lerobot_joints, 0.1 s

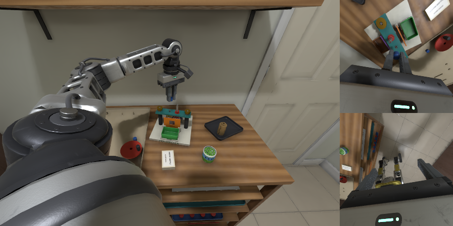R joints 138 45 -107 108 -53 97 -120, 361 -181 365, 0 0 -100, 0 -100 0, 110. L joints 67 78 -56 89 -95 102 -81, 408 483 192, -1 0 -100, -100 1 1, 17. Torso joints 450. Base. Head 53 37. Camera 92 70 497, 48 64 -60, 80 -60 0
{"right_j1.pos": 137.8, "right_j2.pos": 44.9, "right_j3.pos": -107.1, "right_j4.pos": 107.8, "right_j5.pos": -53.4, "right_j6.pos": 97.3, "right_j7.pos": -119.9, "right_grip.pos": 100, "left_j1.pos": 67.3, "left_j2.pos": 77.8, "left_j3.pos": -55.9, "left_j4.pos": 89.1, "left_j5.pos": -94.8, "left_j6.pos": 102.1, "left_j7.pos": -81.1, "left_grip.pos": 15, "t1.pos": 449.6, "forward.pos": 0.0, "left.pos": 0.0, "turn_left.pos": 0.0, "pan.pos": 53.3, "tilt.pos": 37.1}

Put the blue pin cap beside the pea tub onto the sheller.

{"right_j1.pos": 137.8, "right_j2.pos": 45.0, "right_j3.pos": -107.1, "right_j4.pos": 107.8, "right_j5.pos": -53.5, "right_j6.pos": 97.3, "right_j7.pos": -119.9, "right_grip.pos": 100, "left_j1.pos": 62.5, "left_j2.pos": 79.2, "left_j3.pos": -57.6, "left_j4.pos": 89.0, "left_j5.pos": -94.9, "left_j6.pos": 95.3, "left_j7.pos": -82.0, "left_grip.pos": 0, "t1.pos": 449.7, "forward.pos": 0.0, "left.pos": 0.0, "turn_left.pos": 0.0, "pan.pos": 53.2, "tilt.pos": 37.1}
